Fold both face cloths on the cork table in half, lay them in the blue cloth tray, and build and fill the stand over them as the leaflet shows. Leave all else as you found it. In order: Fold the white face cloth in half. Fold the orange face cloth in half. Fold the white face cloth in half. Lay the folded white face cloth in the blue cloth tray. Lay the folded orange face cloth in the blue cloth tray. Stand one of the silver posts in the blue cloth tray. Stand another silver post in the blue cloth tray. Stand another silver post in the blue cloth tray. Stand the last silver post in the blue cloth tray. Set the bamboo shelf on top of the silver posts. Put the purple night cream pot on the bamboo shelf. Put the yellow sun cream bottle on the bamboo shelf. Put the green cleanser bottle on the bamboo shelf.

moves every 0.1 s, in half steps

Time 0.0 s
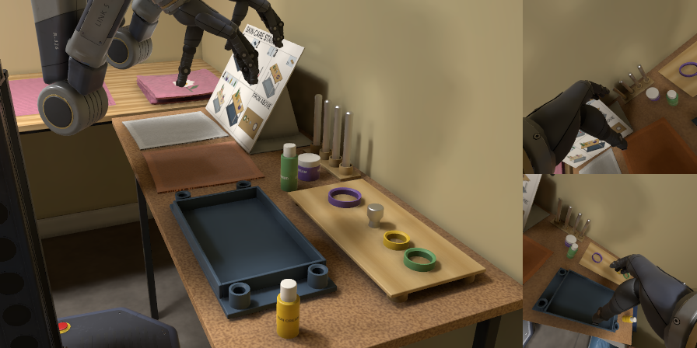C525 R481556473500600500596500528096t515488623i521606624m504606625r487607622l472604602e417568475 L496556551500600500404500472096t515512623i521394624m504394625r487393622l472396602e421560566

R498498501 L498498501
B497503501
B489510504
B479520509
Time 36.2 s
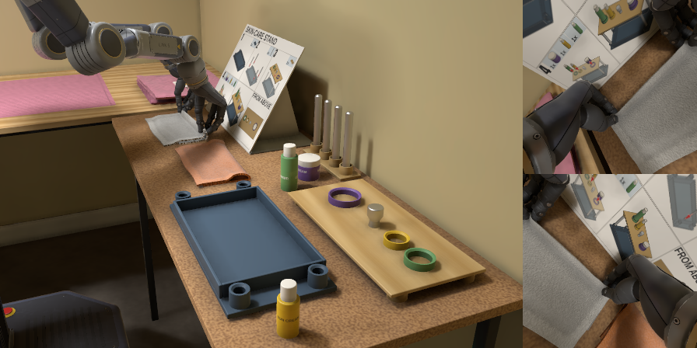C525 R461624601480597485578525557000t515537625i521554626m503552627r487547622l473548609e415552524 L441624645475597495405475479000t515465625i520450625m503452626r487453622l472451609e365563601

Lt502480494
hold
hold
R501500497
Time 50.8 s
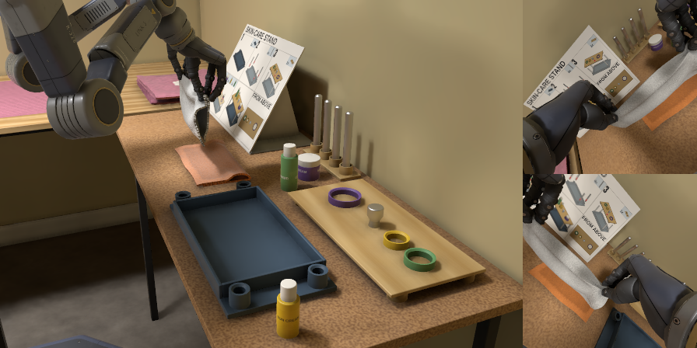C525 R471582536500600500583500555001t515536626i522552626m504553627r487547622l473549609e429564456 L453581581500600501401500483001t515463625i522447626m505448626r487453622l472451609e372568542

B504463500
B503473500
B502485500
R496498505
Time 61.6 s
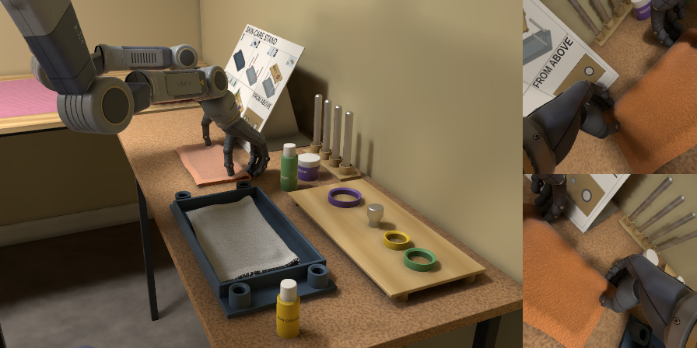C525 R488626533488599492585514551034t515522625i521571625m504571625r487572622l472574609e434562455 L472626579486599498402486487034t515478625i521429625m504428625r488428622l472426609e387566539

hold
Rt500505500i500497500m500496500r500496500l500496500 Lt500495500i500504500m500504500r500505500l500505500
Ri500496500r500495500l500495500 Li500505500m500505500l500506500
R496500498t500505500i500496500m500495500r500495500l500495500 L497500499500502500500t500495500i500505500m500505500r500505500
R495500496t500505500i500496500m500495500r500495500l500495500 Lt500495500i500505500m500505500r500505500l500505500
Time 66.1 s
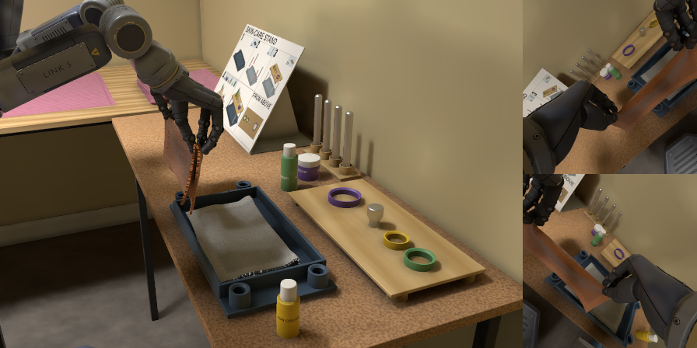C525 R472584464500600500583500555000t515539625i522555627m504554627r487547622l472548609e386562422 L454584510500600500401500484000t515462625i522447626m504448626r488453622l472451609e364567534

R503498393 L504498395
R504498395 L504498395
R506500395 L505498394
R511504399 L511504399498500501500
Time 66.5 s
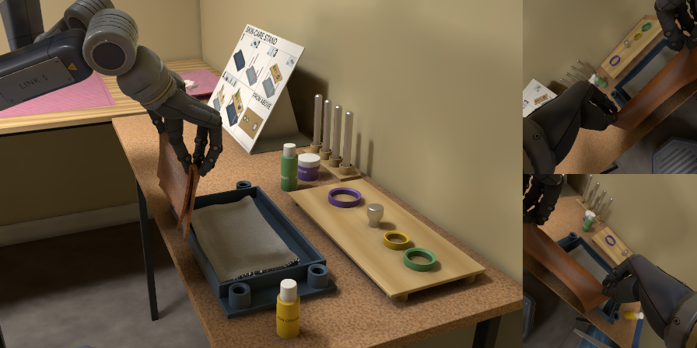C525 R474584441500600500583500555000t515539625i522555627m504554627r487547622l472548609e383562427 L456584486500600500401501484000t515462625i522447626m504448626r488453622l472451609e382568534

R520512410498500501500 L520512410
R540528447498500504500 L538526447498500504500
R555542487496500505500 L554540486499500505500
R560546515496500505500 L562548514497500507500
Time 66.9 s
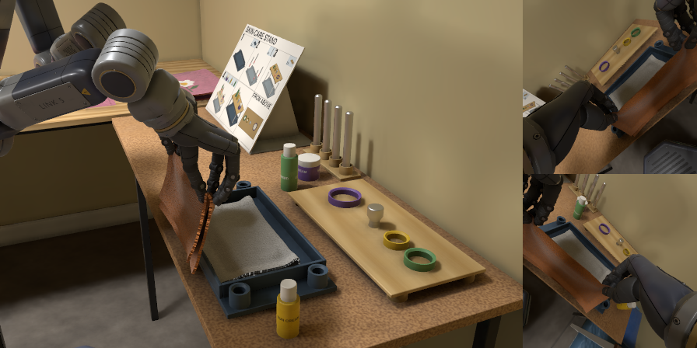C525 R482590429498600500583502555000t515539625i522555627m504554627r487547622l472548609e395566433 L464589474498600500401498483000t515462625i522447626m504448626r488453622l472451609e395565530

R560546525496500505500 L560548525496500505500
R555546525494500506500 L554546528497500507500
R550546524493500507500 L552546524498500508500
R549546522493500507500 L550548521498500508500
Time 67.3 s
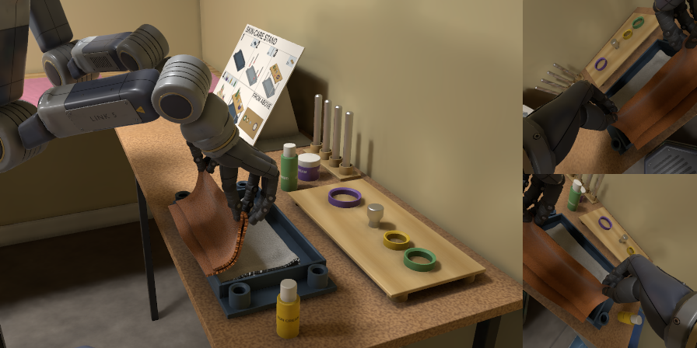C525 R494600434492600496583509555000t515539625i522555627m504554627r487547622l472548609e407568436 L476600479492600499402492483000t515462625i522447626m504448626r488453622l472451609e400563530

R547546520494500509500 L547548520497500511500
R546546521492500510500 L546546521497500511500
R543544521492500510500 L543544521497500511500
R538542519494500509500 L539542518497500511500
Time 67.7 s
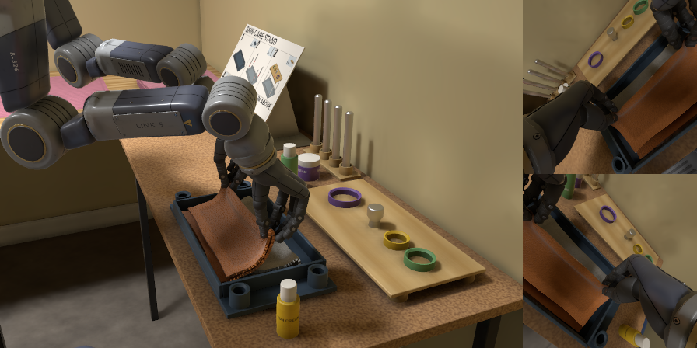C525 R505611438485598490582518555000t515539625i522554627m504554627r487547622l472548609e419568440 L486611483483598497403482484000t515462625i522447626m504448626r488453622l472451609e407560529

R533538515493500507500 L534538514497500511500
R529532513493500507500 L528532511499500510500
R523526511494500506500 L522526510500500507500
R511514507 L511514507
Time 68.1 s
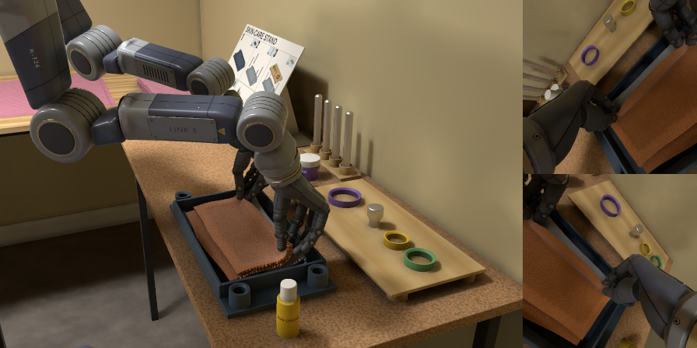C525 R511619440479597486580526554000t515539625i522554627m504554627r487547622l472548609e427566443 L493618485475597496405475484000t515462625i522448626m504448626r488453622l472451609e415555527

L502504503498500501500
R498498501
hold
hold
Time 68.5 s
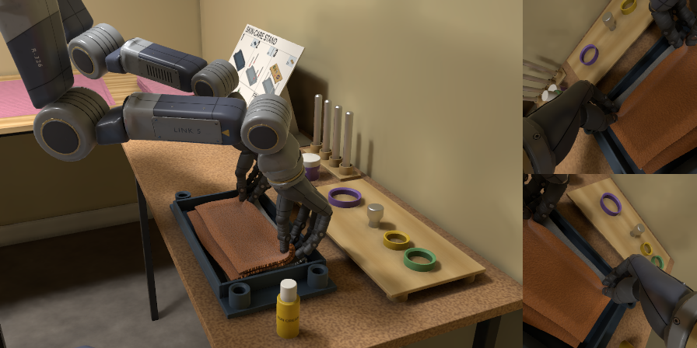C525 R512619441479597486580526554000t515539625i522554627m504554627r487547622l472548609e428566443 L494619485474597495405474484000t515462625i522448626m504448626r488453622l472451609e415555527

hold
L498500504
R497498502 L498500504502500499500
hold
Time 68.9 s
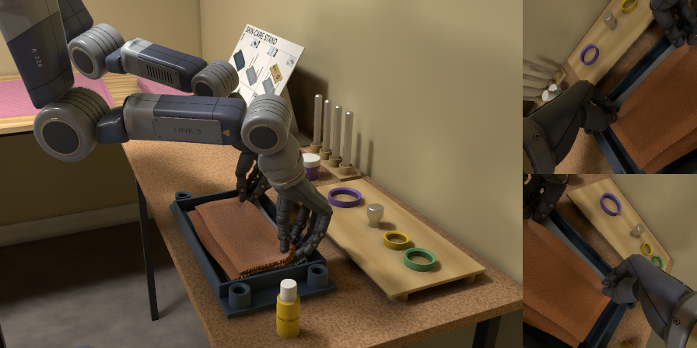C525 R512619441479597486580526554000t515539625i522554627m504554627r487547622l472548609e428566443 L494619486474597496405474484000t515462625i522448626m504448626r488453622l472451609e415555527

hold
hold
R498498501t501515495i498491497m501495497r500502500l499503500 Lt501486495i498507497m500502498r500498500l500498501
R498496501t501503498i499502499m500504499r499511501l498509501 L497496502t501497498i499496499m500493499r499489501l498491501
Rt500489499i499513499m500515499r499521500l499520501 L497494502t500510500i499485500m500487500r499480500l499480501
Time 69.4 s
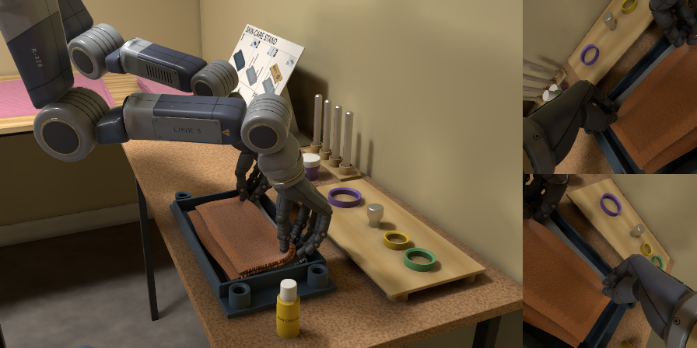C525 R512619441479597486580526554003t515539625i521556627m504557627r487553622l471554610e428566443 L494619486475597496405474484002t515462624i521445626m504445625r487447622l471446610e415555527

R498494501t500484499i500516499r499522500l500522500 Lt500516500i500483500m500483500r500478500l500478500
R498494501t500481499i500516498m500514498r501515499l501515499 L498494501t500518500i500484499m500485500l501485499
R498494501t500489500i500508499m500514500l501508499 L498492501t500509500i500492499l501493499
R499488503t500496500i500502500m500513500l501503499 L499488503i500498500m500491501l501497499
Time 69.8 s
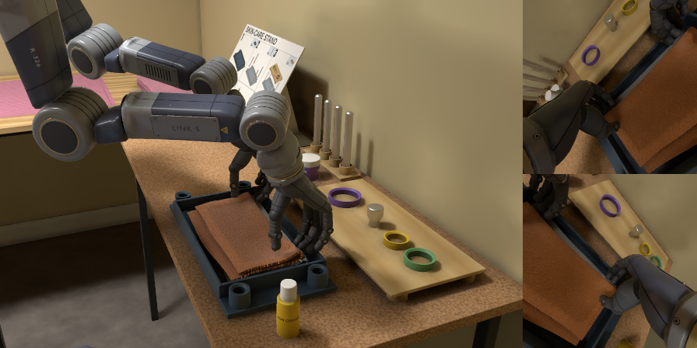C525 R512618441479597486581525554035t515521624i521572625m504571624r487571622l472573610e428566443 L494618486475597496405474484035t515478624i521428625m504429625r487429622l472428609e415555527

R499476503m500509501 L498476501m500497500
R498450501t500501500 L498450501i500501500m500500501
R497430499t500501500m500497501 L494432506m500502500
R496430500502500499500m500495500 L478434525501498497500
